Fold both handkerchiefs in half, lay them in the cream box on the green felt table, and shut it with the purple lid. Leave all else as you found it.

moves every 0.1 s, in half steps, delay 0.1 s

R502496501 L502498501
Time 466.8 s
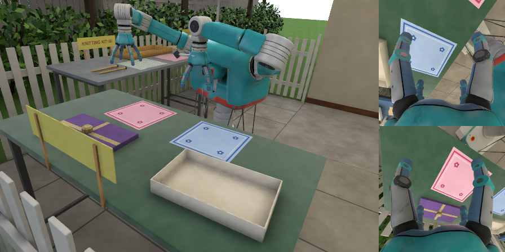C526 R428564553500600499558499419126t500427623i572500623m500572623r428500623e437523624 L513570493500600500443500582126t500573623i573500623m500427623r427500623e569530449

E498510
E494535
E489563
R502498501 E485581
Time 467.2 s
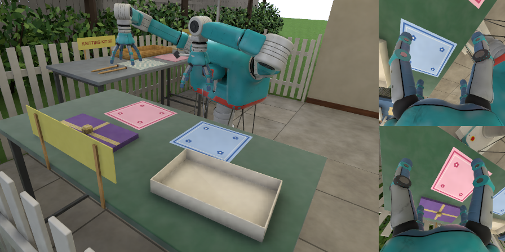C526 R428564553500600499558499419126t500427623i572500623m500572623r428500623e437523624 L513570493500600500443500582126t500573623i573500623m500427623r427500623e569530449

E486579
E490554
hold
hold
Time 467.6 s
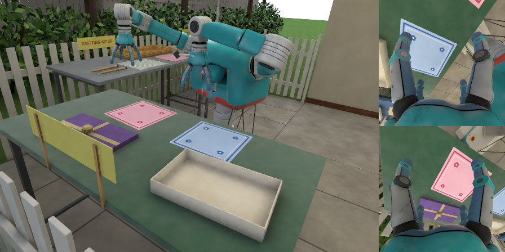C526 R428564553500600499558499419126t500427623i572500623m500572623r428500623e437523624 L513570493500600500443500582126t500573623i573500623m500427623r427500623e569530449

hold
hold
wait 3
B500500506
B500500518
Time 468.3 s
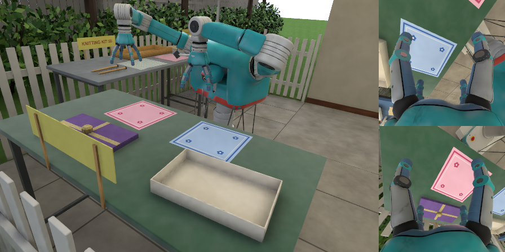C526 R428564553500600499558499419126t500427623i572500623m500572623r428500623e437523624 L513570493500600500443500582126t500573623i573500623m500427623r427500623e569530450

R503496499 B500500534
L504496501 B500501547
B500503556
R501500498 L501498498 B500505564
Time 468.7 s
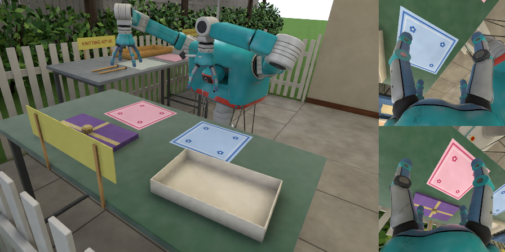C526 R432564539500600499567499426126t500427623i572500623m500572623r428500623e432523609 L523570489500600500434500575126t500573623i573500623m500427623r427500623e586530453

B500507568
R501498499 B500509570
B500512569
R500498500 B500514566
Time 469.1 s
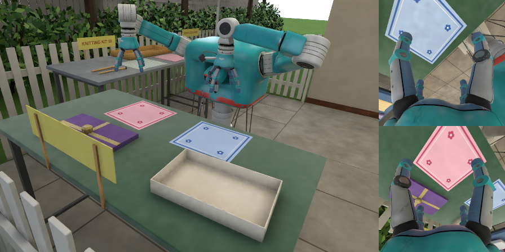C526 R443564514501600500581499442126t500427623i572500623m500572623r428500623e428524581 L542570485500600500420500560126t500573623i573500623m500427623r427500623e612530463

B500517557
L500498500 B499520547
B499522537
B500524530
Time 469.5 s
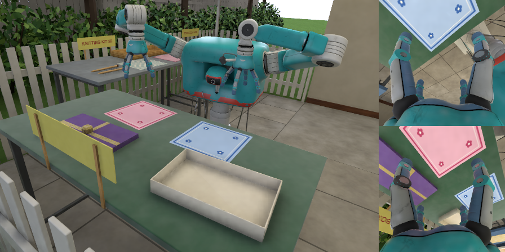C526 R454564497501600500589499455126t500427623i572500623m500572623r428500623e429523563 L557570484500600500411500546126t500573623i573500623m500427623r427500623e628530473

R502496504 B501525518
B506526506
B520527503
L501500497 B536527488
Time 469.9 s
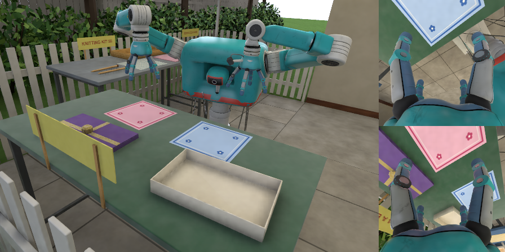C526 R460564490501600499593499462126t500427623i572500623m500572623r428500623e429523552 L563570485500600499408501539126t500573623i573500623m500427623r427500623e634530475

R493504490 B548525479
R491502499 B555524479
L501496502 B556523478
B550523477
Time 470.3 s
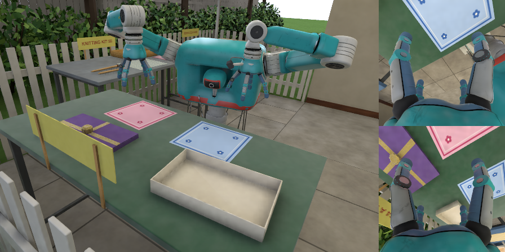C526 R453564470501600500593499463126t500427623i572500623m500572623r428500623e421523533 L557570465501600500408500538126t500573623i573500623m500427623r427500623e626530457

B539522477
B525522477
B512522470
L501494508 B507522459
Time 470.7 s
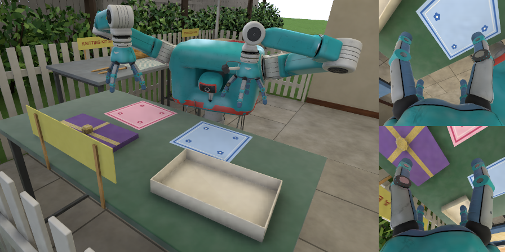C526 R447564460501600500592500462126t500427623i572500623m500572623r428500623e417523529 L551570453500600500408500540126t500573623i573500623m500427623r427500623e619530445

B505520459
B504519451
B503518451
B503516465
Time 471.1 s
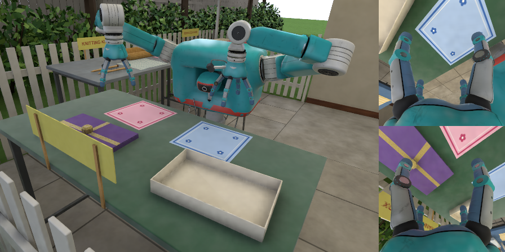C526 R436564474500600500586499449126t500427623i572500623m500572623r428500623e415523546 L537570453500600500415500552126t500573623i573500623m500427623r427500623e604530435

B503514483
hold
hold
hold
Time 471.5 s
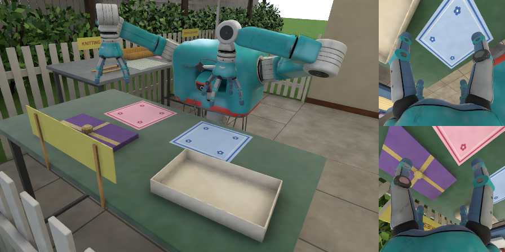C526 R433564479501600500584499445126t500427623i572500623m500572623r428500623e415523549 L533570453501600500417500556126t500573623i573500623m500427623r427500623e601530433

hold
hold
hold
hold
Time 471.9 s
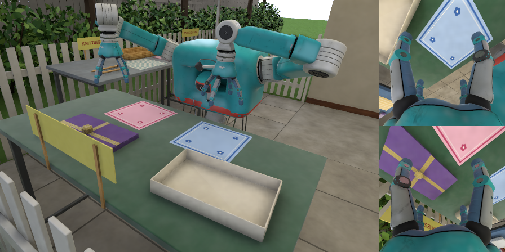C526 R432564479501600500583499445126t500427623i572500623m500572623r428500623e415523549 L532570453500600500417500556126t500573623i573500623m500427623r427500623e600530432

hold
hold
B500500500
Li505500498r495500498
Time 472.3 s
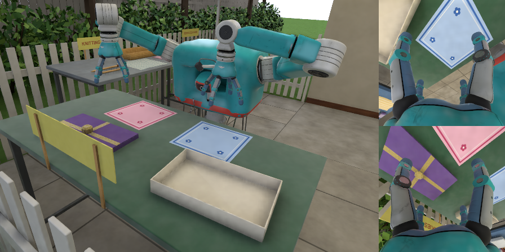C526 R432564479501600500583499445126t500427623i572500623m500572623r428500623e415523549 L532570453500600500417500556126t500573623i573500623m500427623r427500623e600530432

Li512500494r488500494
Li516500491r484500491
hold
Li511500492r489500492
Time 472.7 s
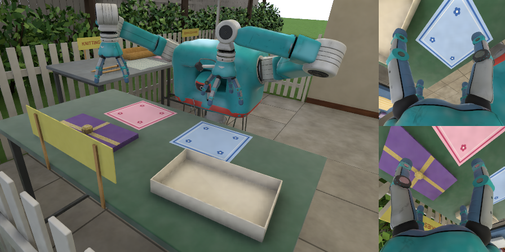C526 R432564479500600500583499445126t500427623i572500623m500572623r428500623e415523549 L532570453500600500417500556126t500573623i585500617m500427623r415500617e600530432

Li510500493r490500493
hold
hold
Ri501500500r499500500
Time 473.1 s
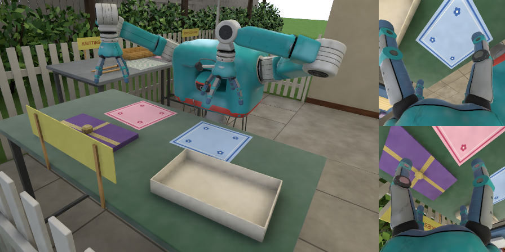C526 R432564479500600500583499445126t500427623i572500623m500572623r428500623e415523549 L532570453500600500417500556126t500573623i595500609m500427623r405500609e600530432

Ri506500498r494500498
Ri512500494r488500494
Ri518500489r482500489
Ri516500489r484500489
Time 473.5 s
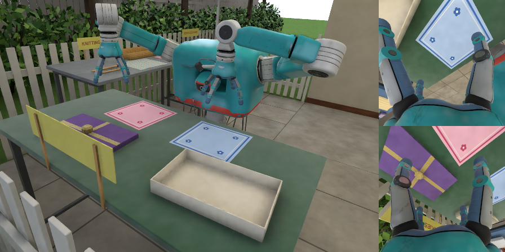C526 R432564479500600500583499445126t500427623i580500620m500572623r420500620e415523549 L532570453500600500417500556126t500573623i596500609m500427623r404500609e600530432

Ri512500491r488500491
Ri507500494r493500494
hold
hold
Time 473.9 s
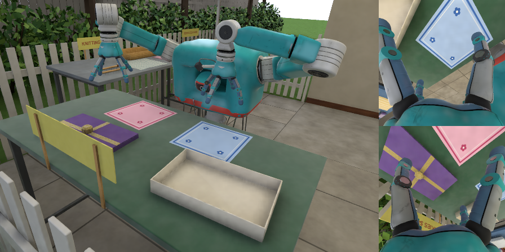C526 R432564479500600500583499445126t500427623i595500610m500572623r405500610e415523549 L532570453500600500417500556126t500573623i596500609m500427623r404500609e600530432

R514502502500492500500t500506500m500494500 L504502502500492500500t500494500m500506500
R526510502500484500500t500512500m500488500 L508508501500484500500t500488500m500512500
R540518501500476500500t500512500m500489500 L513514501500476500500t500488500m500512500
R548522503497470500500t500510499m500490499 L514518502501470502500t500490500m500511500
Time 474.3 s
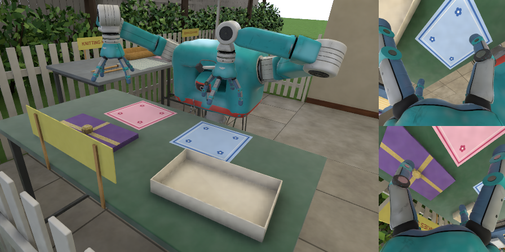C526 R436566479500600500588499452114t500436624i596500609m500564624r404500609e415524548 L533572453500600500413500549115t500564624i596500609m500436624r404500609e602531432

R554524504497466500500t500507500m500490500 L516520501501466502500t500494500m500511500
R556524503500464500500t500505500m500489500 L516520501502464499500t500495500m500511500
R559526500500464500500t500505500m500488500 L516522501502464499500t500495500m500511500
R557528502499466498500t500506500m500489500 L517522500500464500500t500494500m500511500
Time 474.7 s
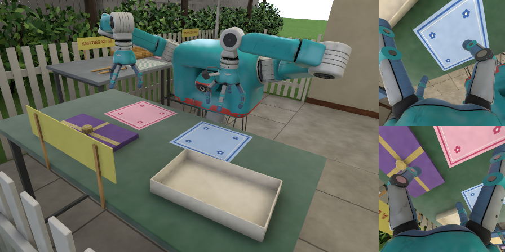C526 R448572479501600499597499476093t500445623i596500609m500552623r404500609e416527544 L537577453500600501403500525093t500555624i596500609m500449623r404500609e606532432

R556526503497466500500t500507500m500489500e509506481 L517520500500466500500t500493500m500511500
R556524503497464500500t500508500m500494500 L516520501501466502500t500492500m500510500
R557524502500464500500t500508500m500495500 L516522501501464502500t500492500m500505500
R557526502500464500500t500508500m500496500 L516522501502464499500t500492500m500504500
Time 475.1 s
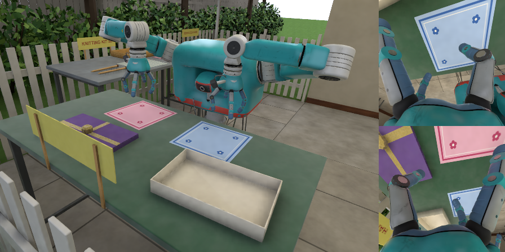C526 R460578480501600498600499503074t500454623i596500609m500541623r404500609e418529540 L540582453499600501400499498073t500546624i596500609m500461624r404500609e610534433

R557526502499464498500t500504500m500496500 L516522501502464499500
R557526502499466498500t500505500 L516522501500464500500t500497499i499500501m500508498r501500501
R557526502498466501500t500502499m500496499 L516520501501464502500t500497500i501500500m500501500r499500500e521500505
R557526502498464501500t500507499i498500502m500489498r502500502 L517520500501466502500t500495499i500500501m500505499r500500501e522498507
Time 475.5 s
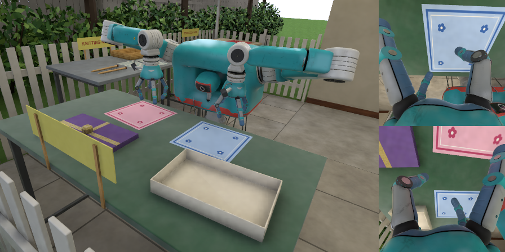C526 R473585480502600498596498529063t500461623i596500609m500537623r404500609e422533533 L543588453499600502404500471061t500540623i596500609m500466623r404500609e614535434

R556526503499464498500t500502500i501500500m500501500r499500500 L517520500500466500500t500497500i500500499m500497500r500500499
R556526503499466498500m500503500 L516522501500464500500i499500500r501500500
R557526502499464498500m500505501 L516522501500464500500i501500499r499500499
R557526502498464501500 L518522502503466500500i501500500r499500500
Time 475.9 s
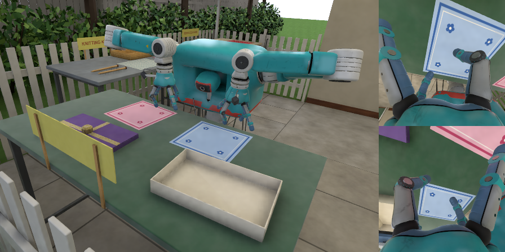C526 R485591480503600498584498554058t500464623i596500609m500535623r404500609e427537526 L546593452498600502416499446059t500537623i595500609m500464623r405500609e618536435

R556526503498466501500e531508471 L516520501501466502500
R556526503499464498500 L516520501500464500500
R554524501499464498500 L516520501502464499500
R550522502497466500500 L513520501500466500500
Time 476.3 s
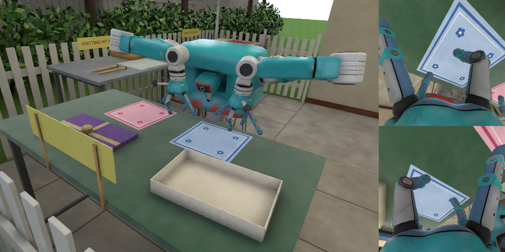C526 R497597481504600498566499575060t500463623i595500610m500537623r405500610e435540520 L550598453497600502433500426060t500537623i596500608m500463623r404500608e622538436

R540522501498468501500 L511520502500468500500
R533524502500472500500 L510520500501472502500
R528536502500484500500 L508532501501482502500
R524546503 L508546501500494500500e498514497
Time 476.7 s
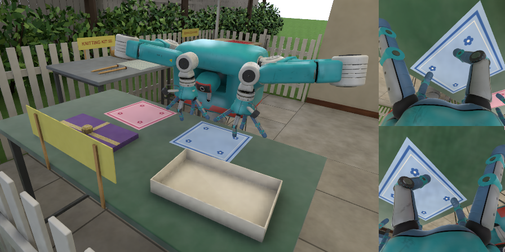C526 R506603481504600498548500588060t500463623i595500610m500537623r405500610e440544515 L552603452496600502452500413060t500537623i596500609m500463623r404500609e624540436

R513546501 L504544502
R504536499499500498500 L501534502
R501520502 L501520502
R501506502 L500508500
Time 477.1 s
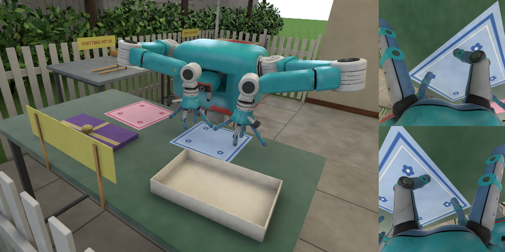C526 R508613481505600498547500588060t500463623i595500610m500537623r405500610e441549514 L553613453496600502453500412060t500537623i596500609m500463623r404500609e623543435

hold
hold
hold
L501496502
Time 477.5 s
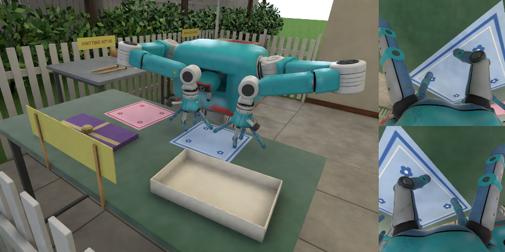C526 R508613481505600498547500588060t500463623i595500610m500537623r405500610e441549514 L553613452496600502452500412060t500537623i596500609m500463623r404500609e623543435

hold
R501494502 L502494503
L502494503
hold
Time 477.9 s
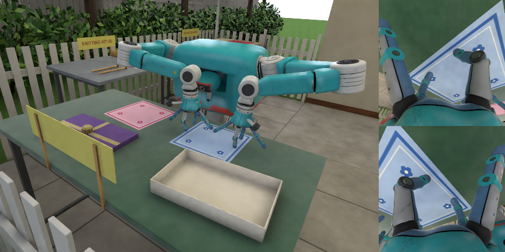C526 R508613481505600498547500588060t500463623i595500610m500537623r405500610e441549514 L553613453496600502452500412060t500537623i596500609m500463623r404500609e623543435

hold
R501508502 L500508500
R503518500 L499520498
R503520500 L499522498
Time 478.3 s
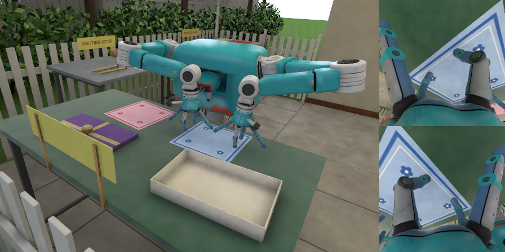C526 R508614481505600498547500588060t500463623i595500610m500537623r405500610e441550514 L553614453496600502452500412060t500537623i596500609m500463623r404500609e623544435

R501516502 L502516499
R500508503
L501500502
hold
